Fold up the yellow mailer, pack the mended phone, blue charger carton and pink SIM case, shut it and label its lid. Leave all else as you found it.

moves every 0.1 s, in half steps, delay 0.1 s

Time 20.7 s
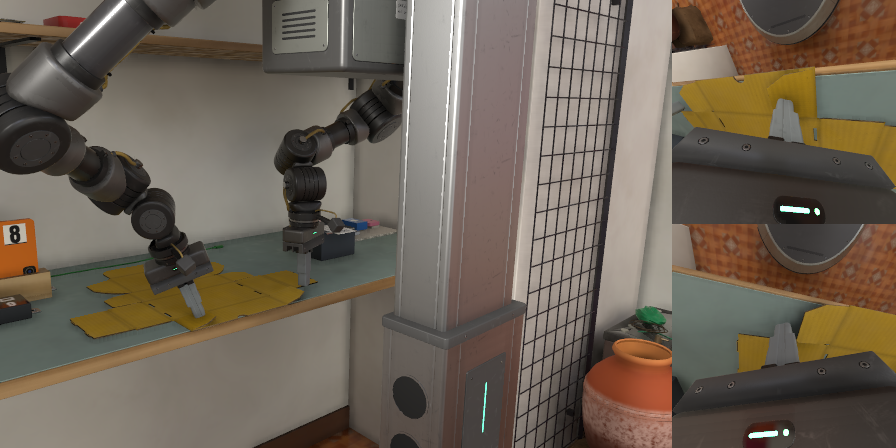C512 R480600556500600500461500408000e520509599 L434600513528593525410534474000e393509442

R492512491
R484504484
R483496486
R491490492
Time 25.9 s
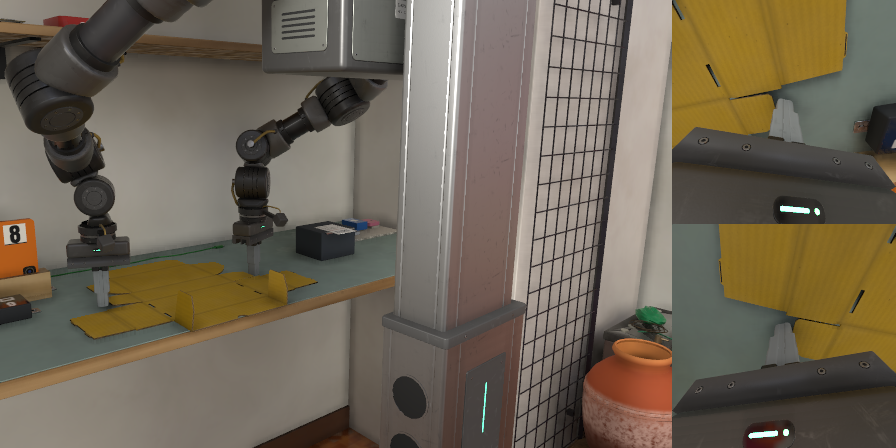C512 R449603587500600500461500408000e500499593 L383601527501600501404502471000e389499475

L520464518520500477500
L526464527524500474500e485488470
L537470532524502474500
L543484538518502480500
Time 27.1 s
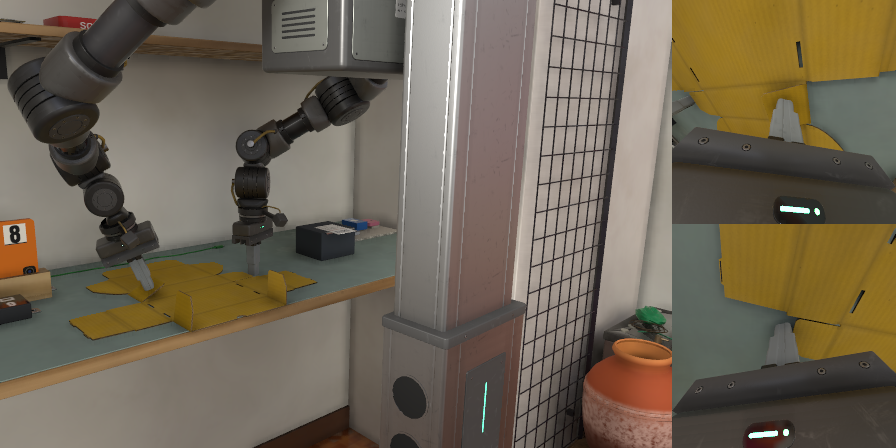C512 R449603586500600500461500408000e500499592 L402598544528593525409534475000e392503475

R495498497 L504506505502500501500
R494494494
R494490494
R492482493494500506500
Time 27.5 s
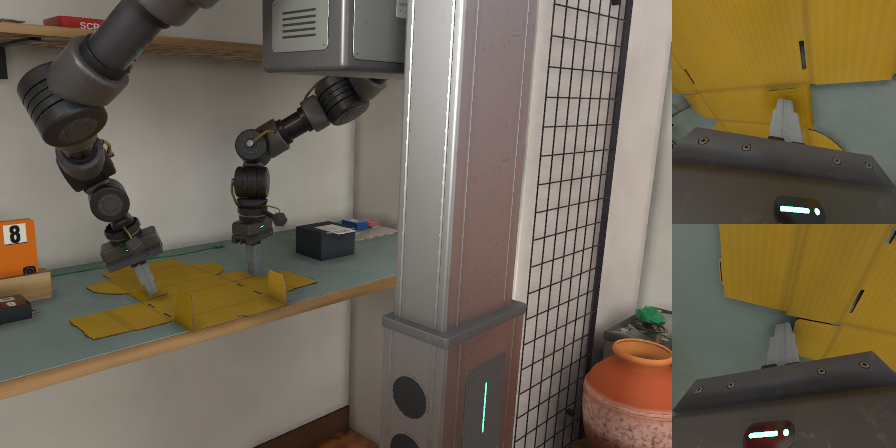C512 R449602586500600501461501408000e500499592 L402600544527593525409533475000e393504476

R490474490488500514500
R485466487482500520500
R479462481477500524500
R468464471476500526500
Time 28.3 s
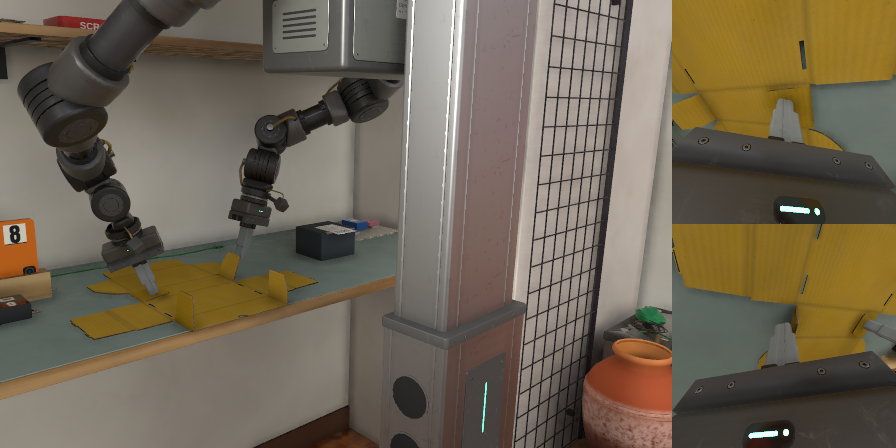C512 R441591579476595479464471411000e512498604 L403600545528593525409534475000e393504476

R462516467495500504500
R466526471
R469534473
R475536479
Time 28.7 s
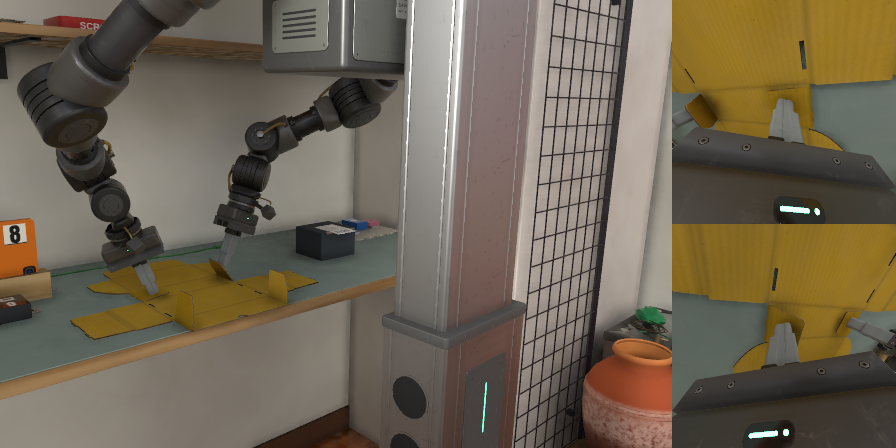C512 R433594572472593475465466412000e506501597 L403600545528593525409534475000e393504476

R481534485
R491520492
hold
R497504498499500502500
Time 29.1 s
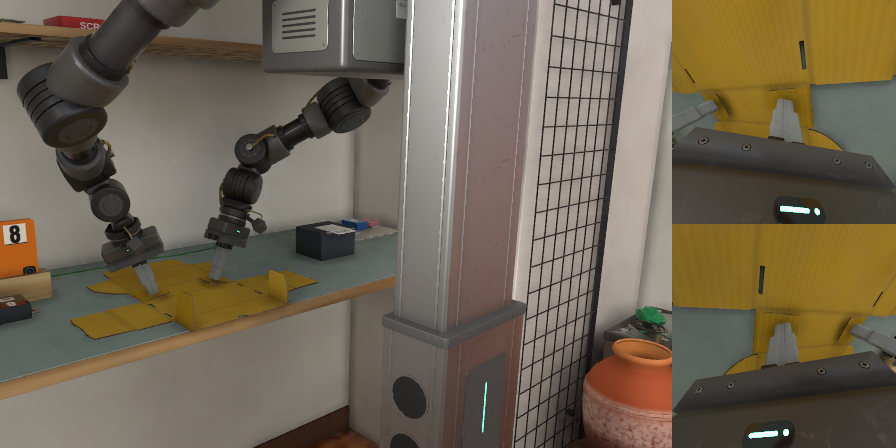C512 R429600569473593476465467412000e501503589 L403600545528593525409534475000e393504476

hold
R498502499 L500502500
R508490507 L497490494
R519474515 L489476487
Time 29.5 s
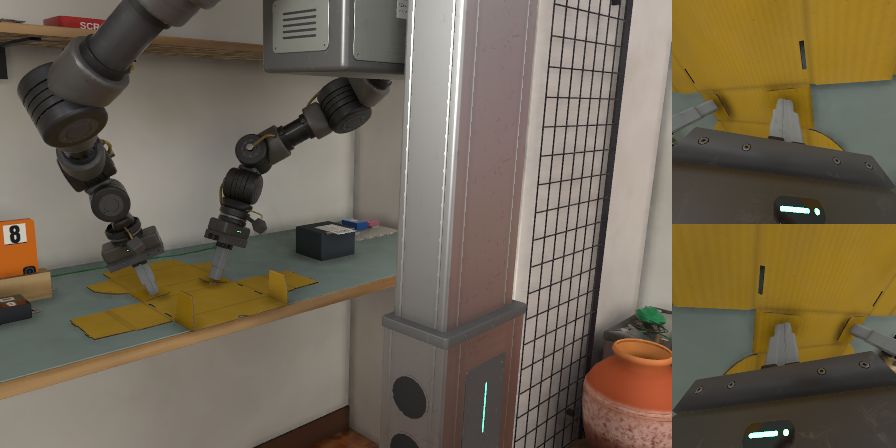C512 R429600569472593475465466412000e501503589 L403600545528593525409534475000e393504476

R529466526 L478466478
R532462525502498501500e533480551 L474462476
R525452521507492495500 L479460484496500502500
R516444512516488488500 L487460495494500506500
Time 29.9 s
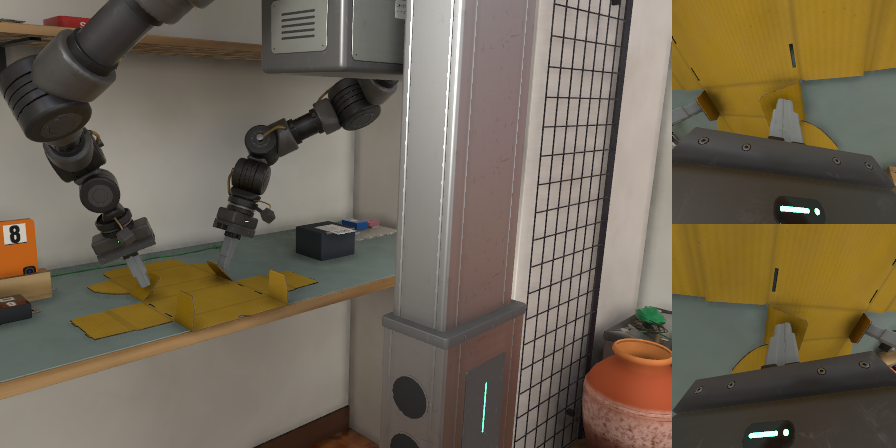C512 R434594573472593476466467412000e508501598 L399594541528593525409534475000e389501470

R517448494518480489500 L495466501493500508500
R527460474517472491500 L504472509
R536476456514466496500 L519478520496500502500
R543492441509464500500 L530488529500500500500e504494525
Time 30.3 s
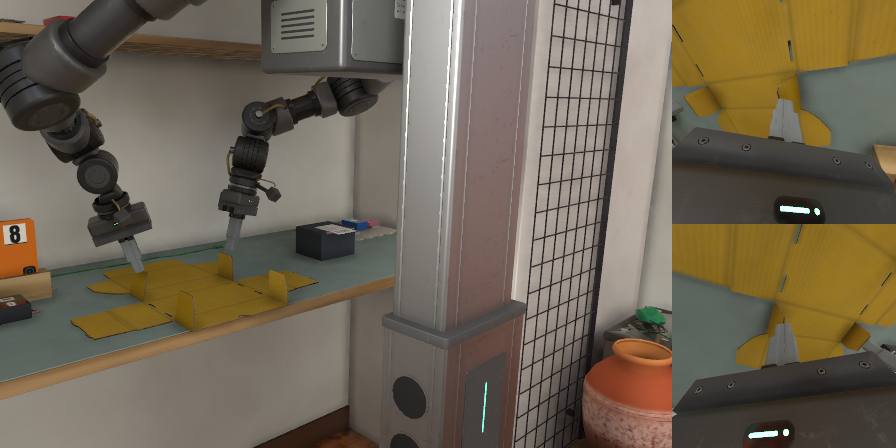C512 R439583572481597484477479405000e506494603 L398587541524595522408529474000e386497470

R544500435508464502500 L536498534502500497500
R542500434508462502500 L541508537505500496500
R540498433508462502500 L543516538506500494500
R539498435508462502500e488502489 L541518537506500494500
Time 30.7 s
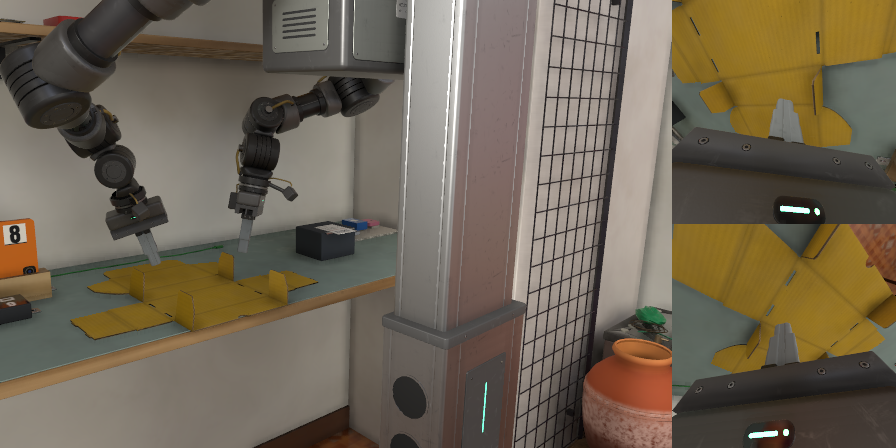C512 R448582559484598486504486401000e506495602 L405586548525594523408531474000e388498476

R541500436508462502500e483502486 L537522532505500496500
R541500436508462502500 L534526529505500496500
R537504431507462499500 L528528523
R530512427508464498500 L521526519502500497500
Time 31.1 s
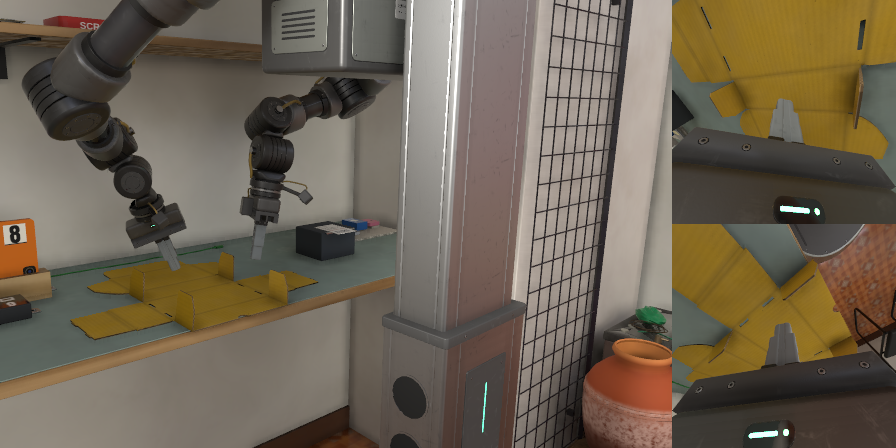C512 R457582545486598488532493406000e503496599 L413591555529592526410535476000e394502481

R521528420512464495500 L517528514
R511542416514466492500 L512528511
R502552420513470489500 L509528508
R498556430513474489500 L506524506
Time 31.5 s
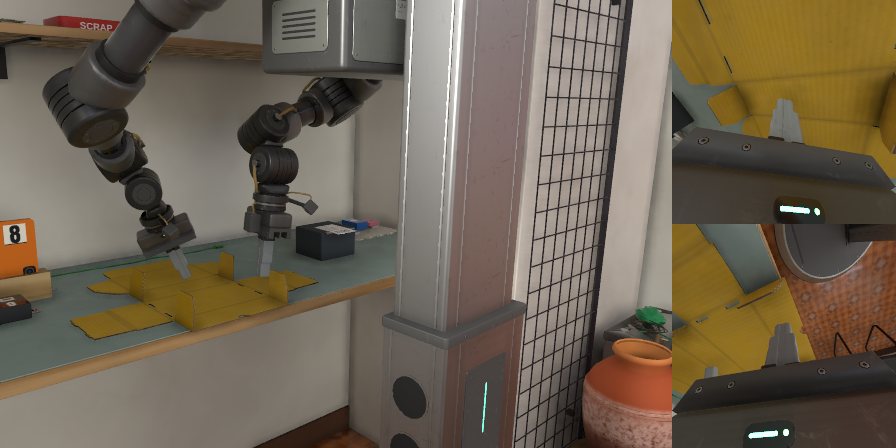C512 R461588528492599492556498417000e495500585 L417597559530592526410537476000e398505486

R496556454509482492500 L504520505502500501500
R498550476507492495500e487514442 L505516503
R500538491504498498500e494508467 L505514503
R499526497501500498500e499506481 L504514505
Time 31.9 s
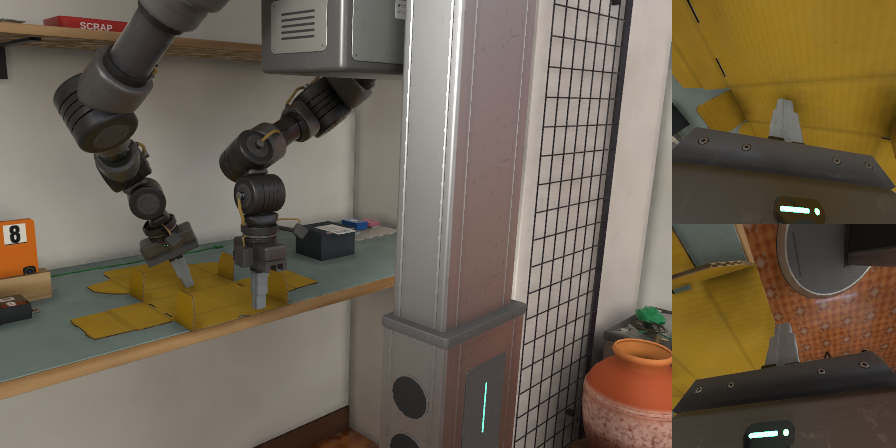C512 R461599517499600499567500425000e489505567 L418601560530591527410537476000e401507488

R499514502501500498500
L503512502
R498500503 L505512503
hold
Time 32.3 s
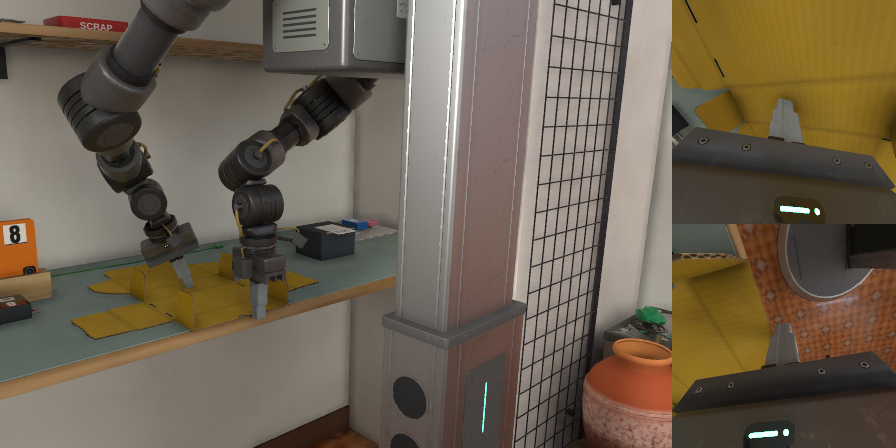C512 R461603517500600501567501426000e488505564 L418601560530591527410536476000e402506489

hold
hold
R500500504
hold
hold
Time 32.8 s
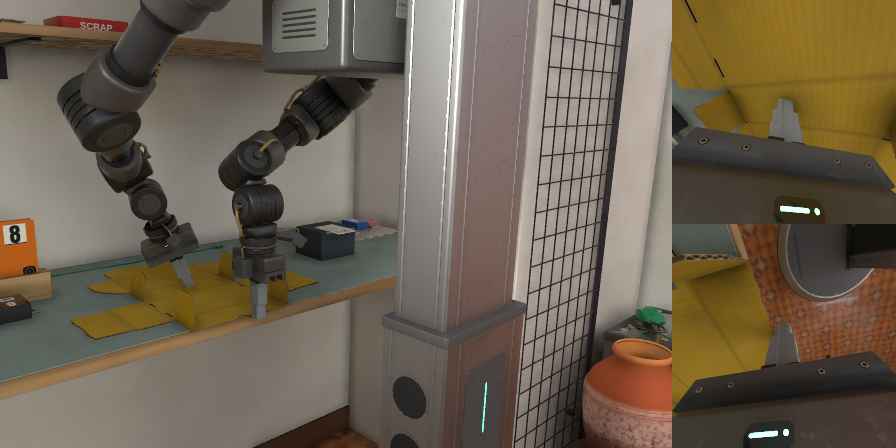C512 R461603517500600501567501426000e488505564 L418601560530592527410536476000e402507489

L503512502
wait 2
R492500509
R487500518
R491496516
R494492510
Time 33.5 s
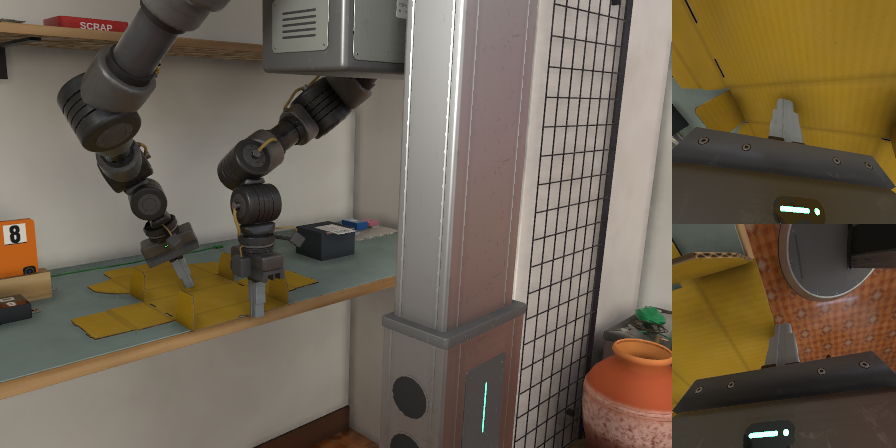C512 R460603519500600500567500426000e488505565 L418601560530591527410536476000e402507489

R495486509502500504500
R494480510506500506500
R490472513507500511500 L505512499
R487468515506500517500
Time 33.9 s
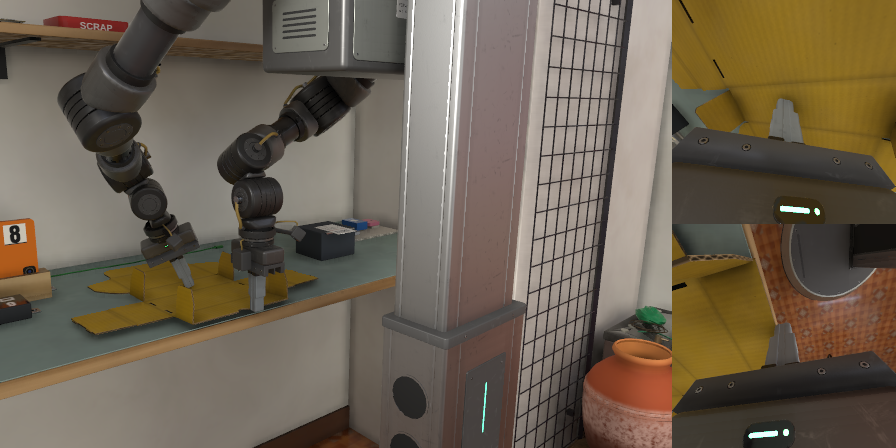C512 R459599519498600502567503426000e488504566 L418601560530591528410536476000e402507489

R482468520508502523500
R478468527507502527500
R475472532504504530500
R469476538504504530500
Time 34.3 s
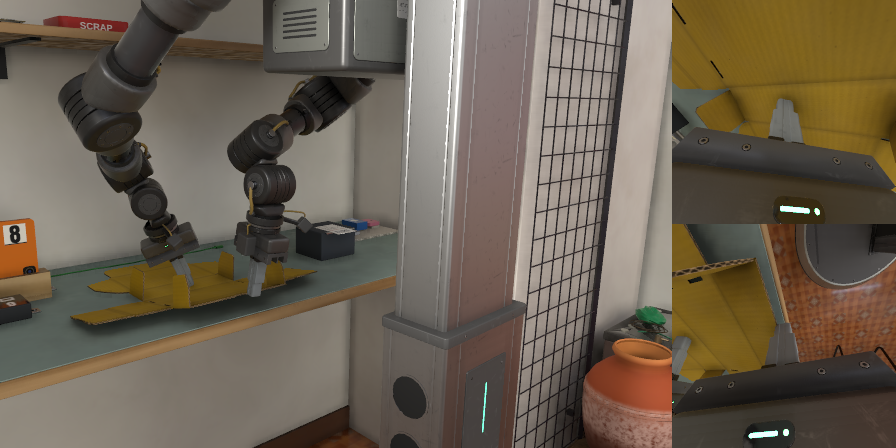C512 R457592521482598505566516426000e488502572 L418601561529591528410536476000e402506489

R466484543501504523500
R464492544496504519500e513482549
R468502539492502514500
R476506530491502511500
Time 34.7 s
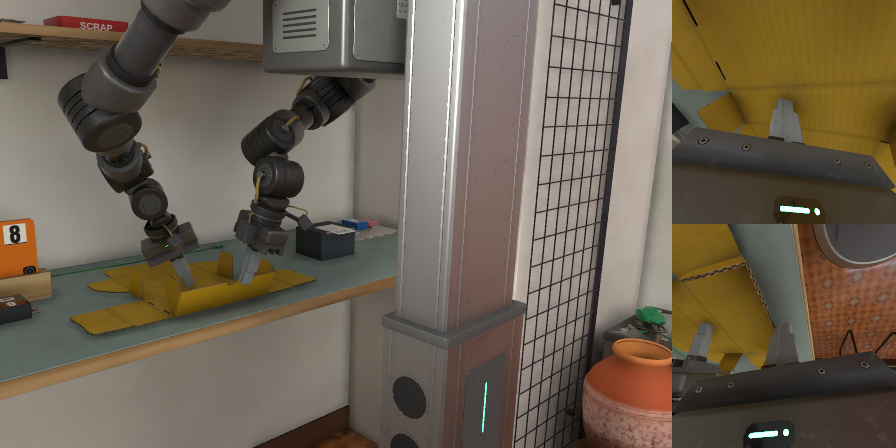C512 R452589527468595503561523425000e491499581 L418601561529591529410536477000e402507489

R481508526494502510500 L507512492497500498500
R482510524495502509500
R483510522497500505500
R487508518
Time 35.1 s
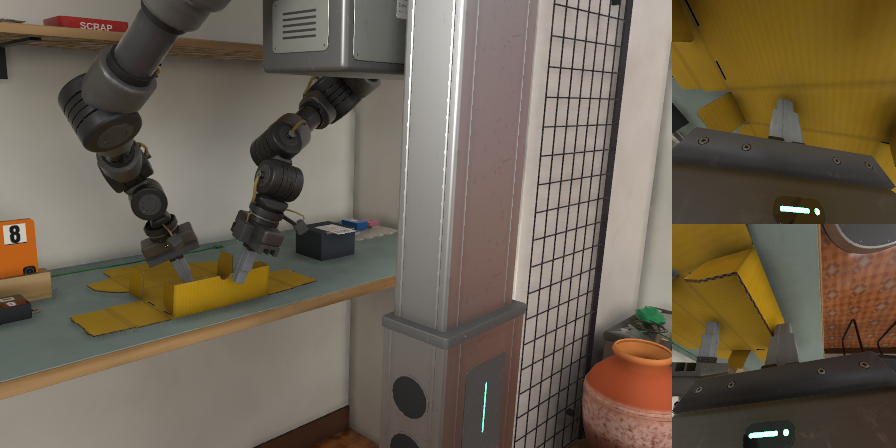C512 R448590532462592498560523423000e495498588 L418601561529591528410536476000e402507489

R492506514
hold
hold
R501504503
R511502493499500497500
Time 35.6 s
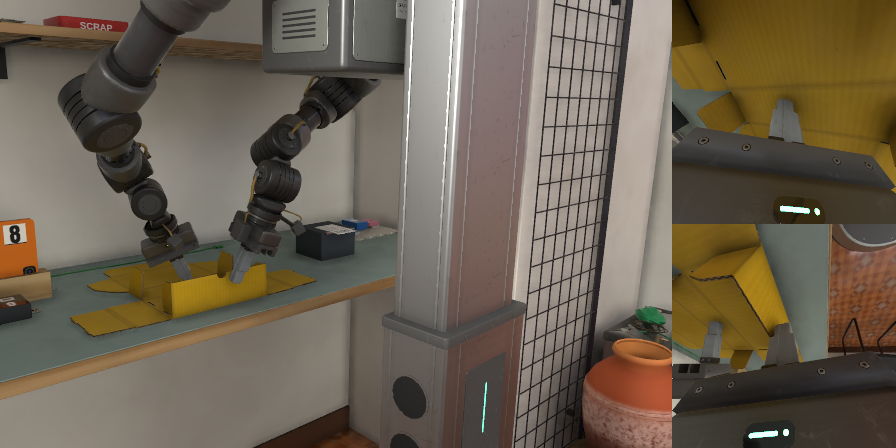C512 R447590533461592497560523423000e496497590 L418601561529591528410536476000e402507489

R521498480494498494500
R528490472491496492500e499498502
R533482470488496489500e496492502
R537468475488494484500
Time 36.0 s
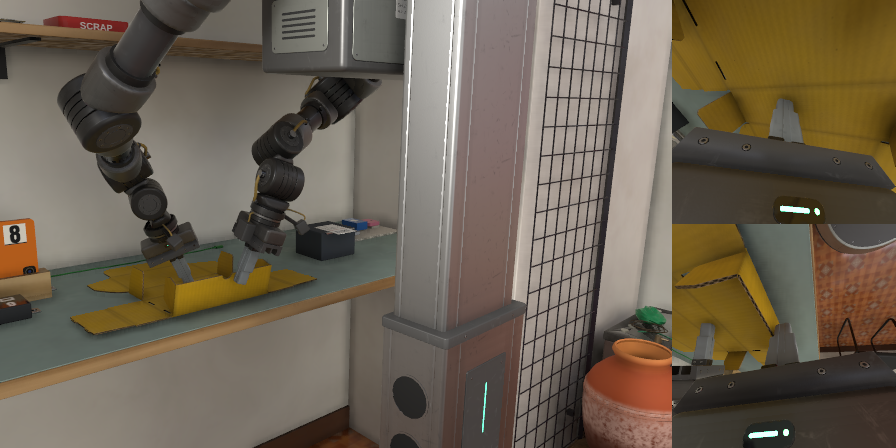C512 R451589529464593493562518423000e496498589 L418601561530591528410537476000e402507489

R538458485490494481500
R526472494494496487500
R510490499
hold
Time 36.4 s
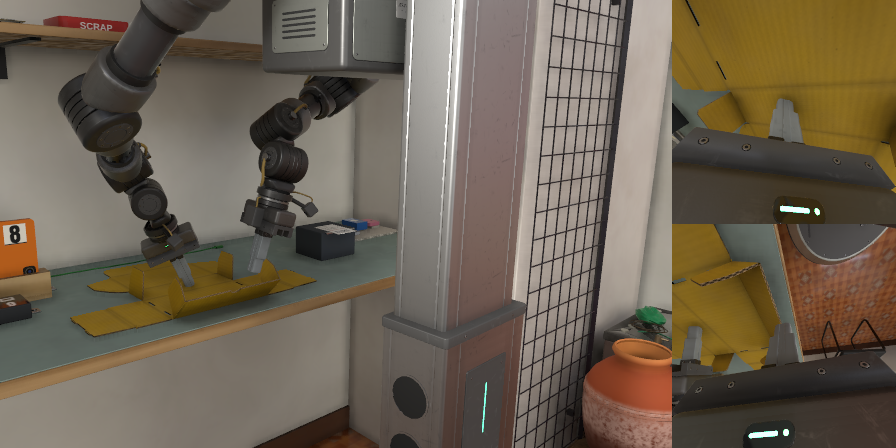C512 R458582526475596486566506425000e495494592 L418601561530591528410537476000e402507489

R498500499501500498500
hold
hold
hold
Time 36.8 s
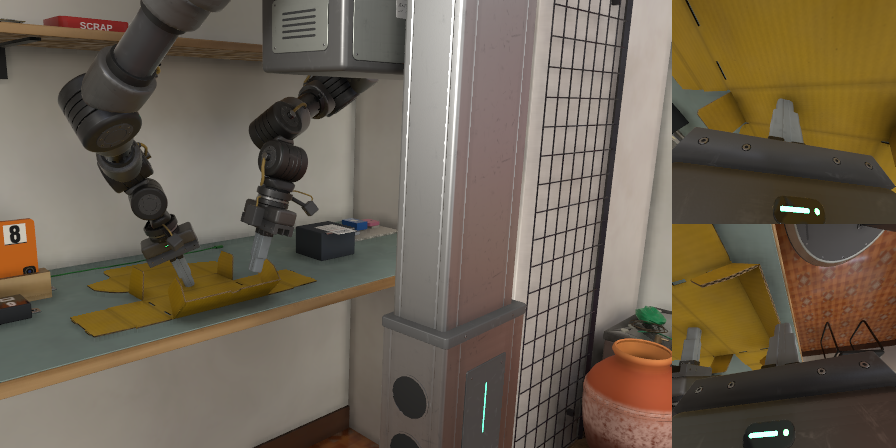C512 R458582525476596486566506425000e495494591 L418601561530591528410537476000e402507489

hold
hold
R501500498
hold
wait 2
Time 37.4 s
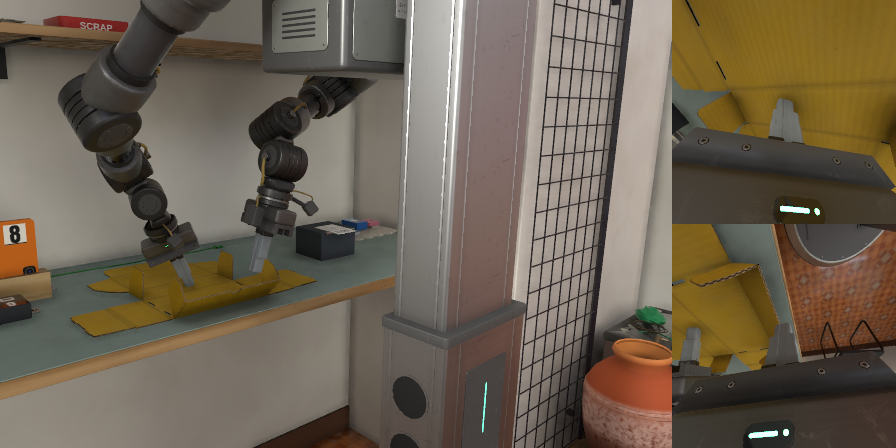C512 R458582525476596486566506425000e495494591 L418601561530591528410537476000e402507489

R501494514498500499540 L498488496496496500536
R504488530498500496540 L489460499491492500500
R504484541499498495540 L471432502488486500500
R505486544499498493540 L457422494484482500500
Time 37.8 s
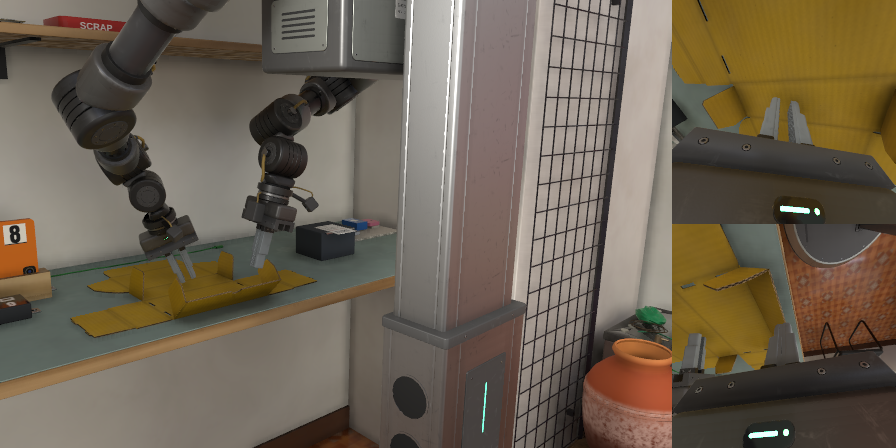C512 R458581529478596485566504425006e496493594 L416596561529592526411536471020e400505488

R502488549499500493540 L447438472478478499500
R499490555499500493540 L439456454473476499500
R492494558501500494540e507470527 L436470447471476502500e474462506
R488498558501500494540 L438480451470476504500
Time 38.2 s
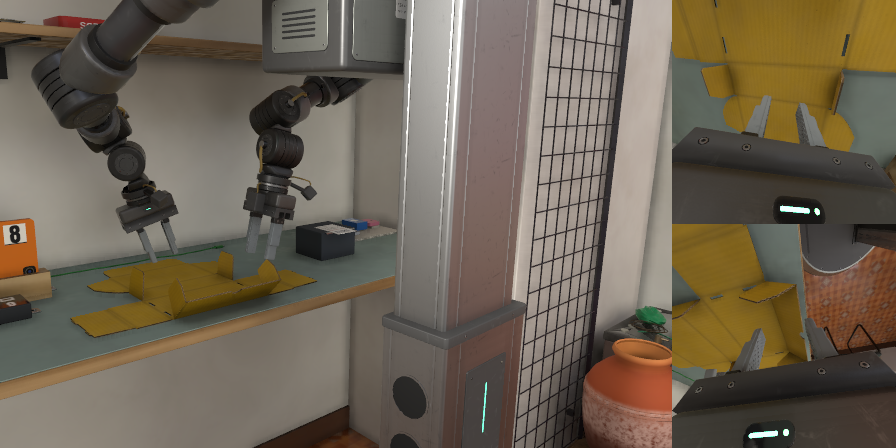C512 R458578540483597485567500425063e498488600 L404584554525596515418529451036e394498488

R486500557501500494539 L451496461471476511500
R485502551501500494500 L468514475472480516500
R487502543 L483538481474488517500
R490502538502500497500 L495556481475496516500
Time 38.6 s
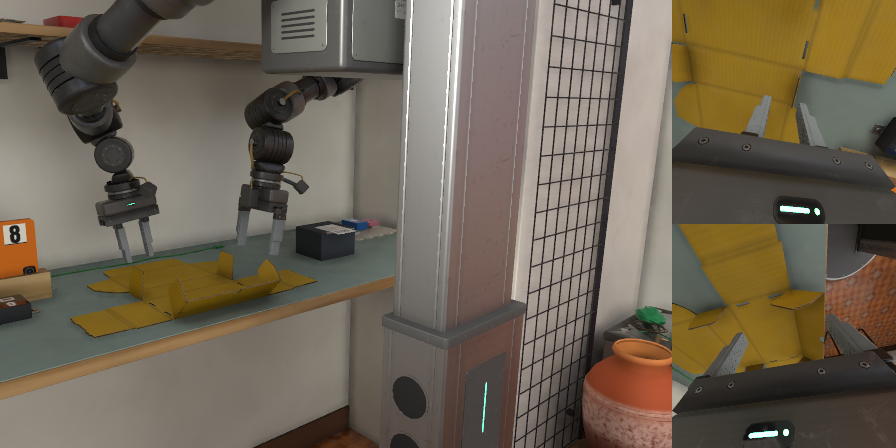C512 R455578551487598485567498425109e499483604 L395584547516599498425511434036e393492493

R493504533 L501564482478500515500
R493502524501500498500 L501558487483500513500
R495502518501500498500 L502544488487500511500
R495500513 L502528492491500508500
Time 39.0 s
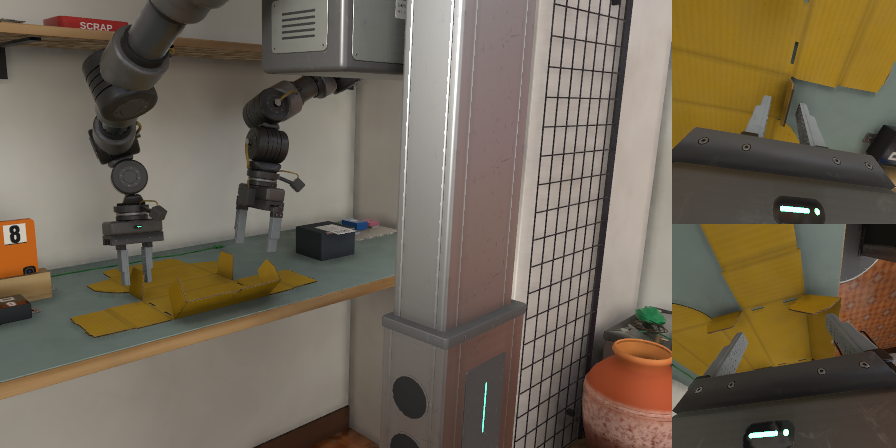C512 R453579558489598486567497425109e500482606 L395597543507598483426494433036e405495506

R498500508 L499514497
L500504500
L500500500
hold
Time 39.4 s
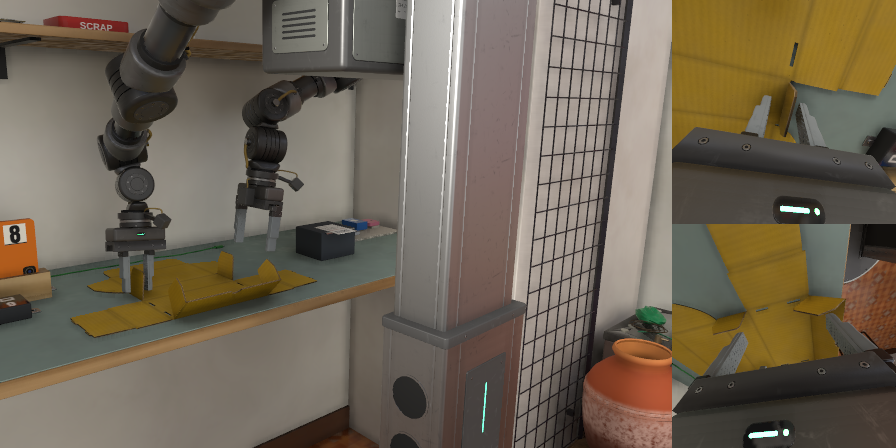C512 R453579559489598486567497425109e500481606 L395599543504598480426490433036e412496511

L500500500500500500464
R499500497
R500500496
R499500497 L502500497502500504500
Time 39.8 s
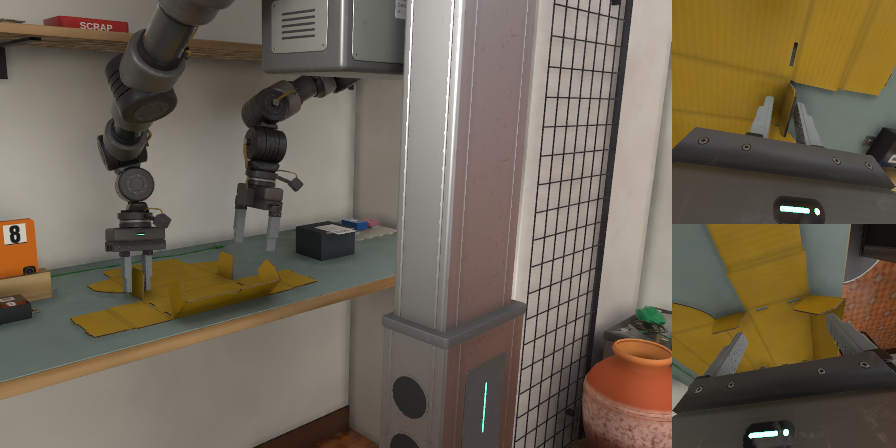C512 R453579559489598486567497425109e500481606 L395599543504598480426490433022e412496511

L503498495509500508500
L501496494517500514500
L501494494523500520500
L504494493526500524500
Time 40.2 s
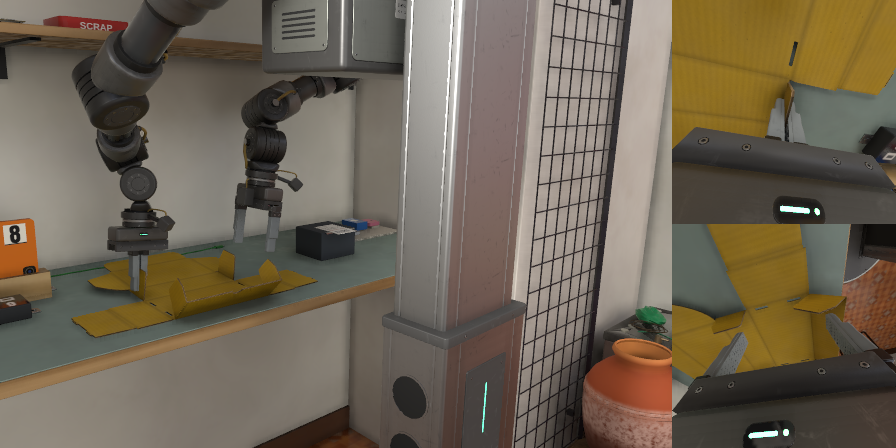C512 R453579559489598486567497425109e500481606 L395598542496599488427489433002e403498500

L506494494527500525500
L505494496529500526500
L505494496531500527500e474512428
L506496494533500528500
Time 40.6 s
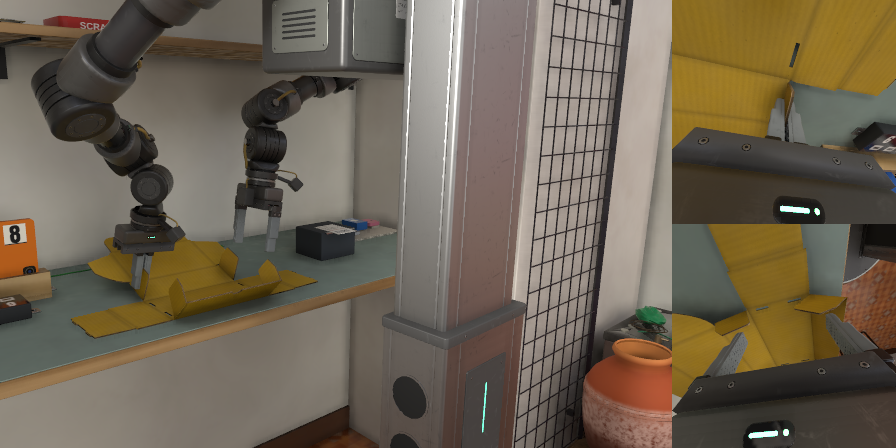C512 R453579559489598486567497425109e500481606 L396596541478597508429490430002e395502483

L506496494531500527500
L506498494531500527500
L508500493531500527500e486492469
L509500492531500527500e486482497
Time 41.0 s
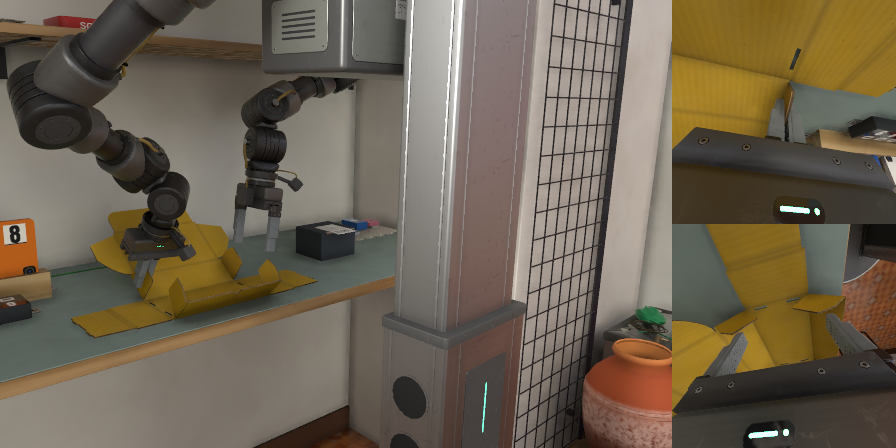C512 R453579559489598486567497425109e500482606 L397595540460587528431492428002e391504470

R500502500501498498500 L507502492529500526500
R500506500502498497500 L505504491526502524500
R499512502503500495500 L504504493522502522500
R500518500506500494500 L501506494518500517500
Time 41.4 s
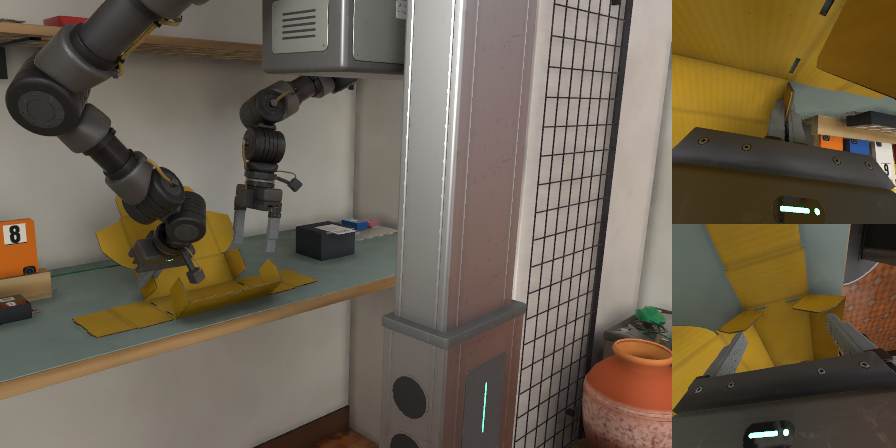C512 R453579559491599487567497426109e499482605 L399594538445570545432494427002e389499475

R500520500507500492500 L499506497512500511500
R500520500507500492500 Le514508515
R498516499506500494500
R498510499
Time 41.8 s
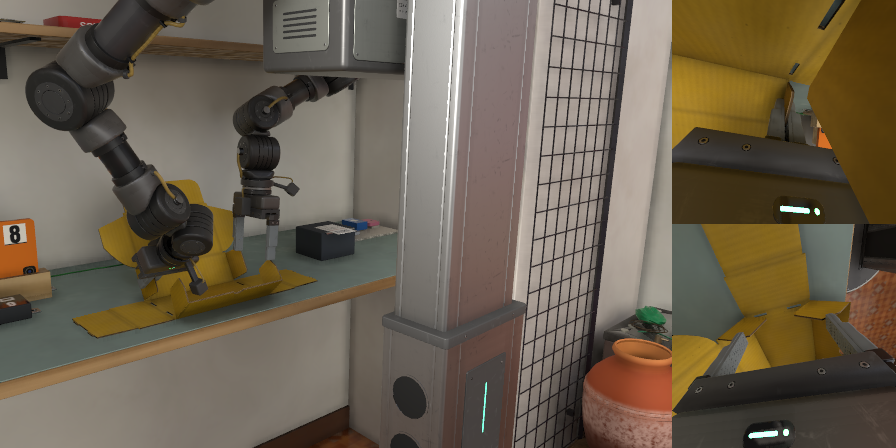C512 R453583559496600492567497426109e495483601 L400593537441563550433495426002e393499485

hold
R501508503501500498500
hold
hold
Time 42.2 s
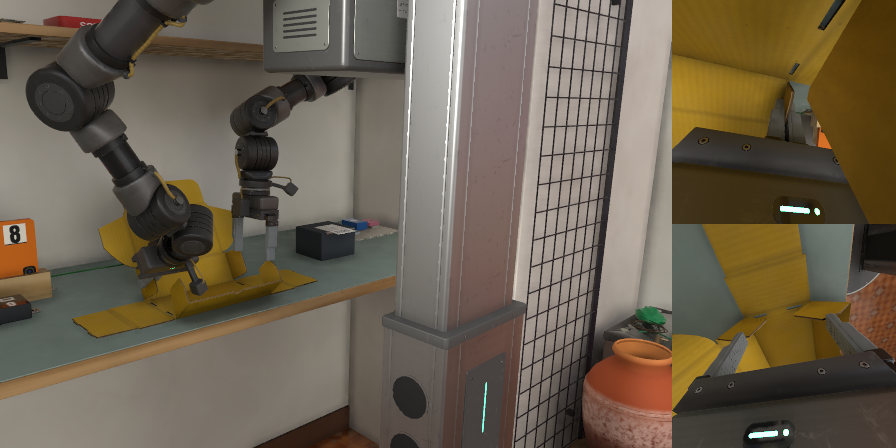C512 R453583559497600493567497426110e494483599 L400593537441563550433495426002e393499484

R501508503 L496506500499500502540
R502510504500498500500 L497508501498500499500
R501510505 L501510494494502494500
L508510491489502487500
